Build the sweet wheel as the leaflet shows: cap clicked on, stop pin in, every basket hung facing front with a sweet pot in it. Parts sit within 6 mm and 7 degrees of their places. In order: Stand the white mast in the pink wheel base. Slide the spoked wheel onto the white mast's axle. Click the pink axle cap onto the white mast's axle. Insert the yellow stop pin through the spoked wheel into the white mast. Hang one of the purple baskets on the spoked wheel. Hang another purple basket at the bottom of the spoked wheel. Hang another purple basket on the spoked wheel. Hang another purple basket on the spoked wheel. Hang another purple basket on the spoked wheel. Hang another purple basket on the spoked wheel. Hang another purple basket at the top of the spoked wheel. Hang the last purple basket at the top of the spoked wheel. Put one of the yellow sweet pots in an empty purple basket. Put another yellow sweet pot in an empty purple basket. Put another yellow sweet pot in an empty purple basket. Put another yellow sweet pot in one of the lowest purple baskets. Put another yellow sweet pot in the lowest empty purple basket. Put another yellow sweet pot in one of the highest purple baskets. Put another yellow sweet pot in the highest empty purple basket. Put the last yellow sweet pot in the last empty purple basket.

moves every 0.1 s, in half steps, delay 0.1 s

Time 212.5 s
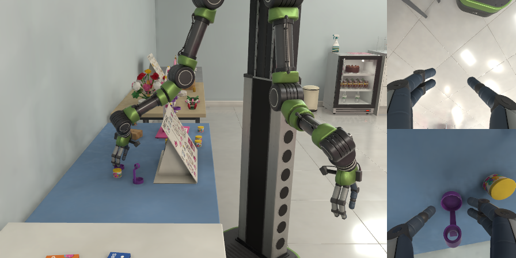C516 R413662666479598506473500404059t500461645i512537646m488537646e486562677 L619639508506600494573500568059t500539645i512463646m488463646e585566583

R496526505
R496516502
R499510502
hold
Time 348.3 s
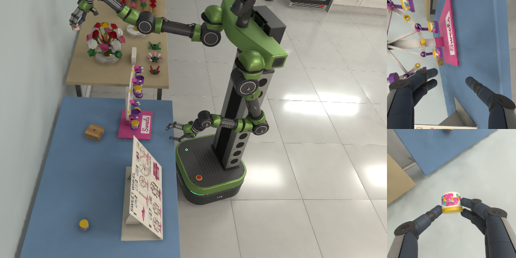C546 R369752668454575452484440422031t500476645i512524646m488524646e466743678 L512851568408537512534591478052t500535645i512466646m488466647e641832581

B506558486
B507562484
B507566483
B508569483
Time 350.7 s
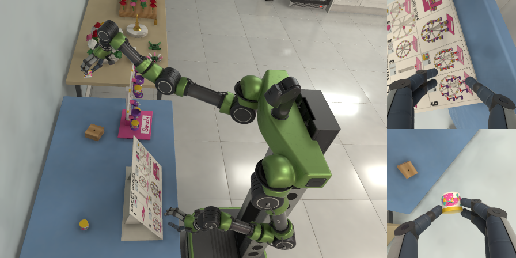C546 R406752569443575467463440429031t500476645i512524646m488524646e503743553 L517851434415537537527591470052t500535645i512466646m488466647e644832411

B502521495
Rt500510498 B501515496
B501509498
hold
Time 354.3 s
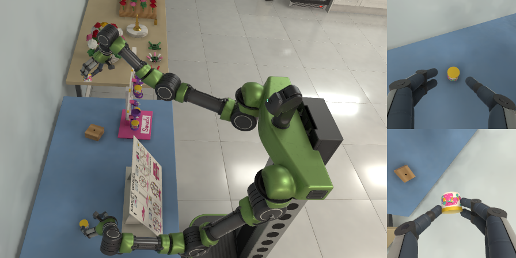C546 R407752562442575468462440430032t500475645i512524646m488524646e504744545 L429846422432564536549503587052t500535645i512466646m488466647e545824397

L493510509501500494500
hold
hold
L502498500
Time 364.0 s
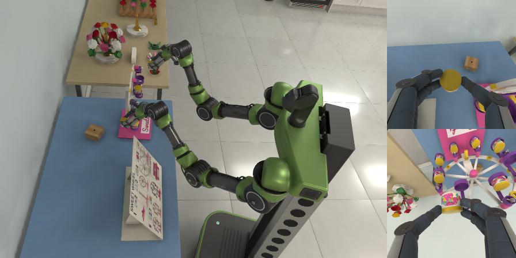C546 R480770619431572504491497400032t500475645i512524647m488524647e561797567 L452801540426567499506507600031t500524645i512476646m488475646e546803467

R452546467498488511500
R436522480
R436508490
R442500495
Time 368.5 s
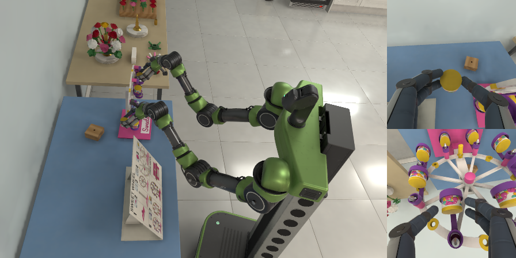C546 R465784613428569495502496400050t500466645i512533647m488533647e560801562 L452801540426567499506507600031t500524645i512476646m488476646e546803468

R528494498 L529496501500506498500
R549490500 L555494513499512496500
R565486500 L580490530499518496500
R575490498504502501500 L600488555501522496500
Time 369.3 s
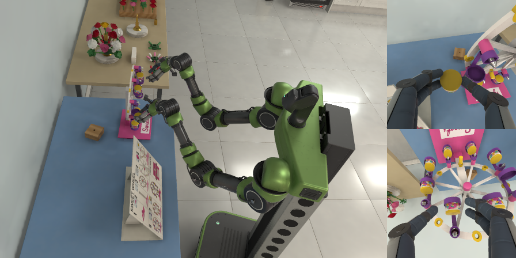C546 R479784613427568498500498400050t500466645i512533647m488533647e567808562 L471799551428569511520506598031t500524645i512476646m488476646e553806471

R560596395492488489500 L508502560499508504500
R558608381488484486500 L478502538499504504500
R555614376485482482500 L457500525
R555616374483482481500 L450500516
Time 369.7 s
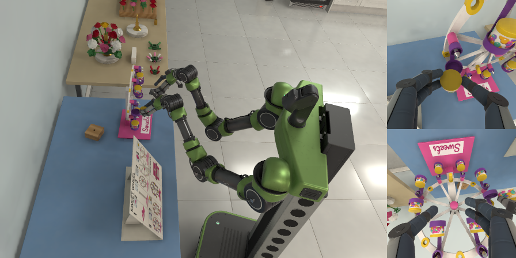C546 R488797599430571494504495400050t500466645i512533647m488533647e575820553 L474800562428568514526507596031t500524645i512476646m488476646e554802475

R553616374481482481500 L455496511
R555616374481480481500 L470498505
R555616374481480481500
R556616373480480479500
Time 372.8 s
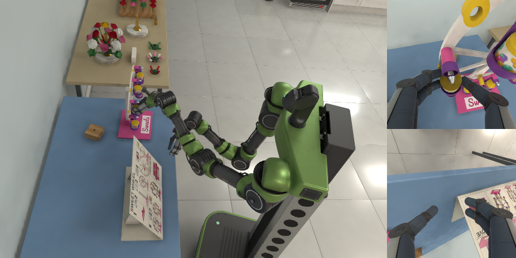C546 R515852539464580453526460412050t500466645i512533647m488533647e611841525 L464802566426566510521509597031t500524645i512476646m488476646e550795478

L502508498
hold
hold
hold
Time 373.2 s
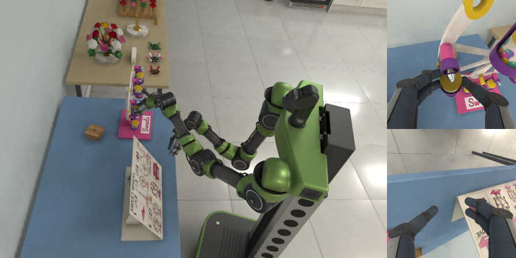C546 R515852539464580453526460412050t500466645i512533647m488533647e611841525 L464803566426566510521509597031t500524645i512476646m488476646e550795478

Lt500492498i500506499m500508498
Lt500497499i500502499m500503499
Lt500501500i500499500m500499500
Lt500502500i500498500m500498500
Lt500503500i500497500m500497500
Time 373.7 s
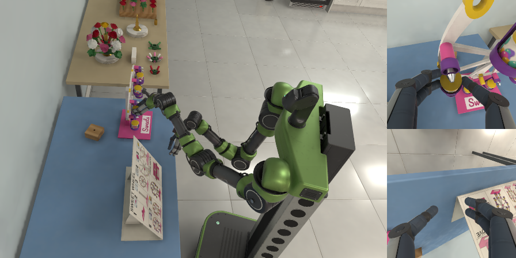C546 R515852539464580453526460412050t500466645i512533647m488533647e611841525 L464804566426566510521509597034t500526645i512475646m488474646e550795478

Lt500504500i500496500m500496500
Lt500507500i500494500m500494500
Li500495500
Li500496500
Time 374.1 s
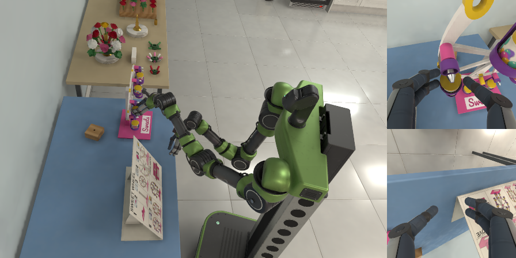C546 R515852539464580453526460412050t500466645i512533647m488533647e611841525 L464804566426566510521509597045t500532645i512470646m488470646e550795478

hold
L503498495
L515496495
L529494493
L551490492
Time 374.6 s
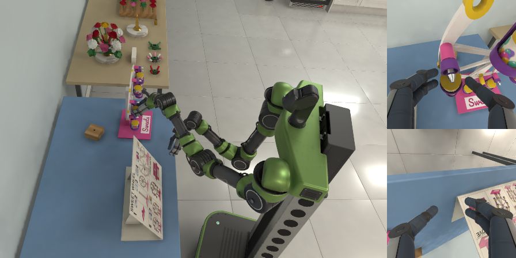C546 R515852539464580453526460412050t500466645i512533647m488533647e611841525 L464803566426566510521509597049t500534645i512467646m488468646e550795478

L567486487
L572480480500500498500
L570472470500502498500
L566450447
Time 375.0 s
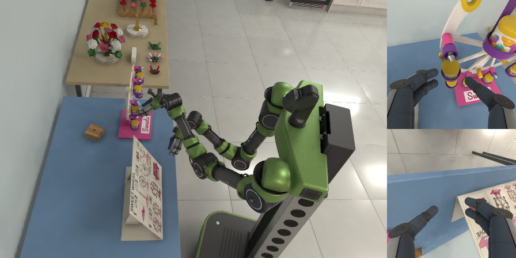C546 R515852539464580453526460412050t500466645i512533647m488533647e611841525 L473802564426566510521509597049t500534645i512467646m488468646e555800477

L566426422500500498500
L566410406
L565404400500498500500
L553418414498498502500
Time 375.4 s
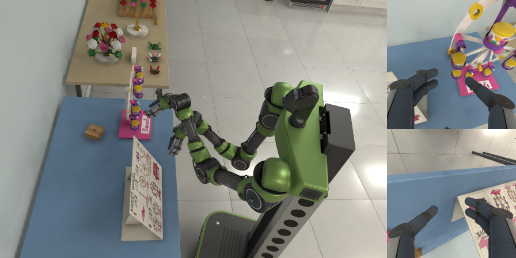C546 R515852539464580453526460412050t500466645i512533647m488533647e611841525 L483793555427567511522508597049t500534645i512467646m488468646e558806474

L540440435
L524464460
hold
hold
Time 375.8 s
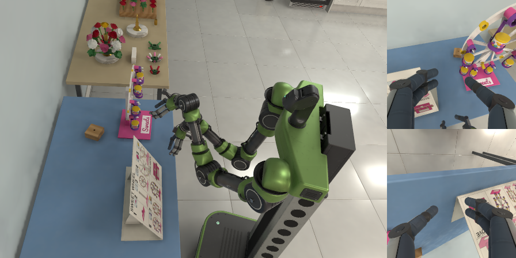C546 R515852539464580453526460412050t500466645i512533647m488533647e611841525 L490783544426566510522509597049t500534645i512467646m488468646e559808473

hold
hold
hold
R495496507502502502500t500496500i500504500m500504500
R487492518505506505500
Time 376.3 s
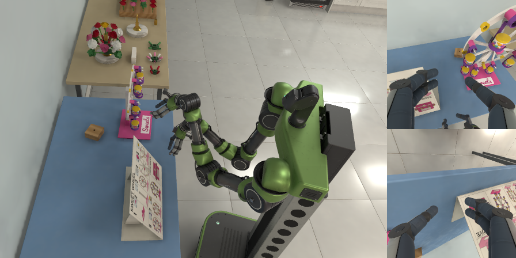C546 R515852539464580453526460412050t500466645i512533647m488533647e611841525 L490782543426566510521509597049t500534645i512467646m488468646e559808473

R472488541510514511500t500496500i500504500
R457482562515520518500m500502500
R441474587520528525500
R428466607525534530500
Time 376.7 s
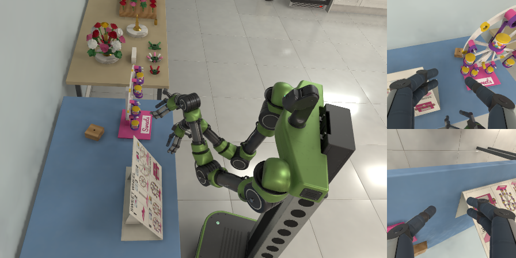C546 R511851544458580458523464409058t500462645i512537647m488537647e610841525 L490782543426566510521509597049t500534645i512467646m488468646e559808473

R420460620530536534500
R415456627534536537500
R417454627534534537500
R421456622534530537500
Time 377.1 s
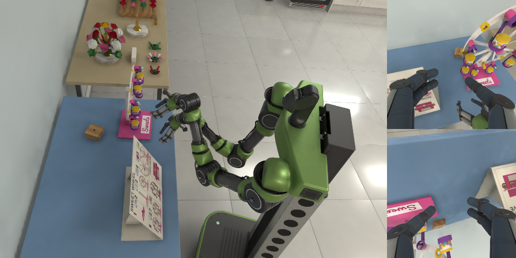C546 R499846562440576478511480403059t500461645i512537647m488537647e605840528 L490782543426566510521509597049t500534645i512467646m488468646e559808473

R428464605531524531500
R436476583527518526500
R448490555
R462502530510506511500
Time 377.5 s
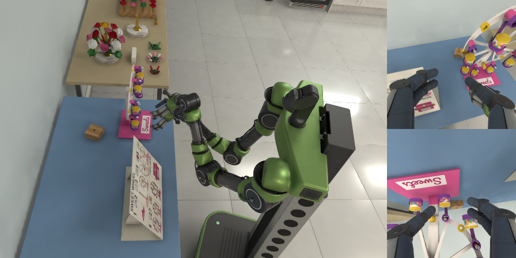C546 R487840580426567499499497400059t500461645i512537647m488537647e600838531 L490782543426566510521509597049t500534645i512467646m488468646e559808473

R476504514
R488504504
hold
hold
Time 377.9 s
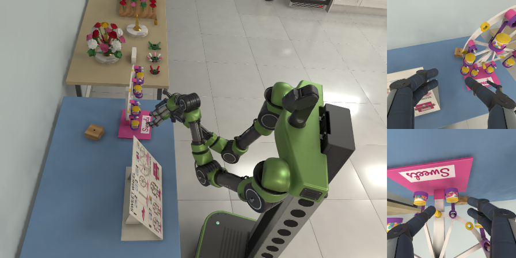C546 R482840584423564503497501400059t500461645i512537647m488537647e598837532 L490782543426566510521509597049t500534645i512467646m488468646e559808473

hold
R513498494
R528498487
R557498475
R581498463
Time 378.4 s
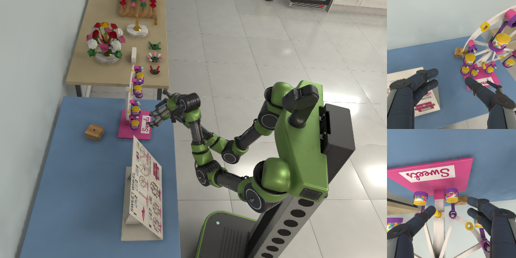C546 R483841584423563503497501400059t500461645i512537647m488537647e599837532 L490782543426566510521509597049t500534645i512467646m488468646e559808473

R600498453
R605496451
R591498459
R568498469
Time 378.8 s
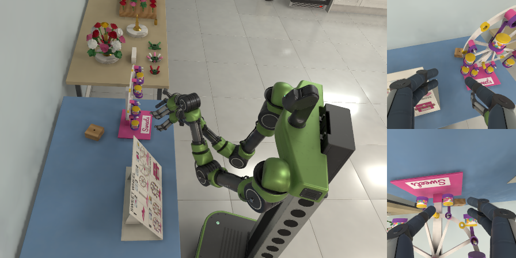C546 R496840578423563504496501400059t500461645i512537647m488537647e610841526 L490782543426566510521509597049t500534645i512467646m488468646e559808473

R540498481
hold
hold
hold
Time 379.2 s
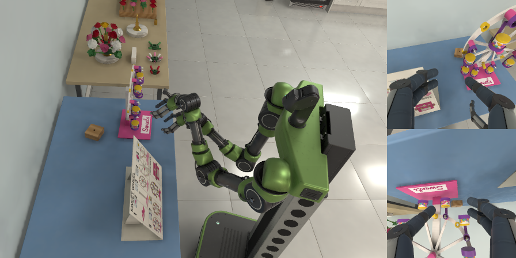C546 R504841574423563503496501400059t500461645i512537647m488537647e618842523 L490782543426566510521509597049t500534645i512467646m488468646e559808473

hold
hold
hold
hold
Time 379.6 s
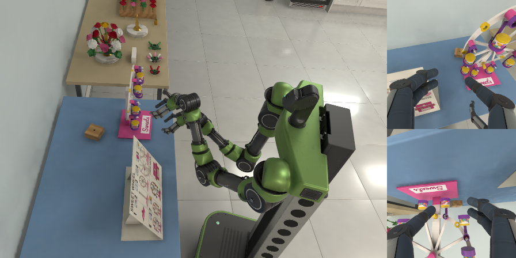C546 R504840574423564503497501400059t500461645i512537647m488537647e618842523 L490782543426566510521509597049t500534645i512467646m488468646e559808473

hold
hold
hold
hold
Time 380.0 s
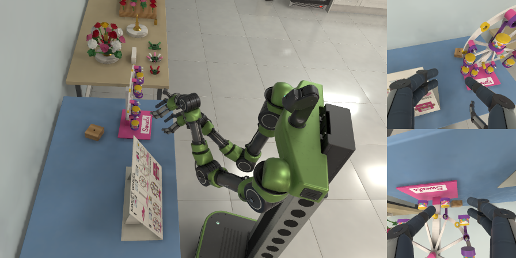C546 R504840574423564503497501400059t500461645i512537647m488537647e618842523 L490782543426566510521509597049t500534645i512467646m488468646e559808473

done
